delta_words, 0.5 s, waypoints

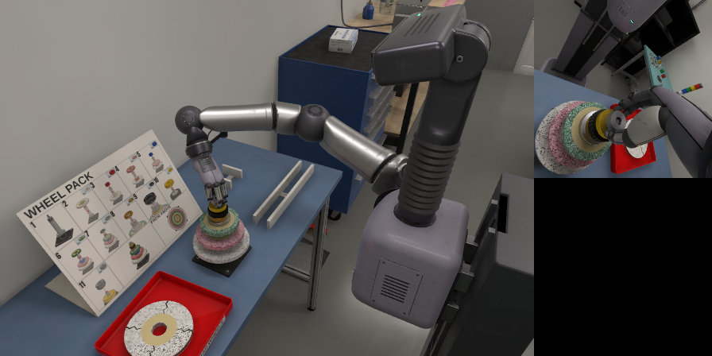R -125 604 744, 0 100 1, 49 1 -87, 25, tips 13 20 105, 20 57 106, 5 57 106, -8 34 55. Base. Camera 806, 0 59 81, 100 0 0

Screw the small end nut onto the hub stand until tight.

R away 1 cw 38 close 17t502524492i498487496m500490495r500500496 B500500500
